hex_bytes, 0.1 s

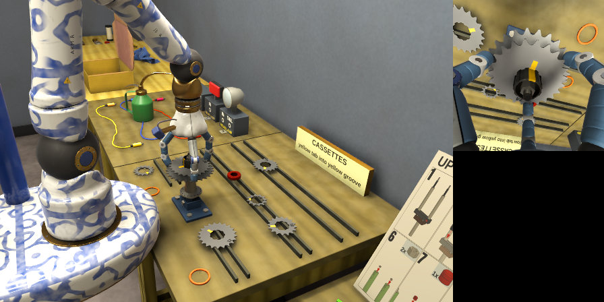R -85 469 824, 0 100 0, -27 0 96, 99, tips 0 -58 146, 49 28 146, -50 28 146. Base. Camera 603, 1 46 89, 100 -2 0

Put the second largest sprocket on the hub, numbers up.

8008008008008008004A780080080080280F8007FE80E800800800800
